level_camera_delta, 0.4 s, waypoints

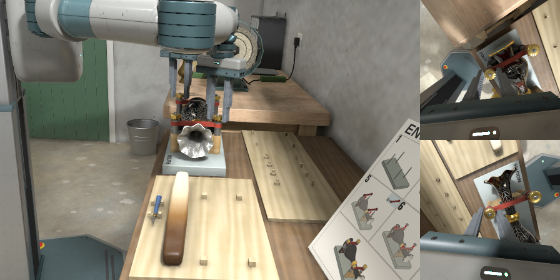R 39 298 1067, 0 100 0, -87 0 49, 37. L -84 287 1277, 0 100 0, 93 0 -37, 37. Base. Camera 1237, 2 33 94, 100 -5 0

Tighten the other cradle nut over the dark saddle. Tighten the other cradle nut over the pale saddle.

R500500500500492500463 L500499500500492500463 B500500500
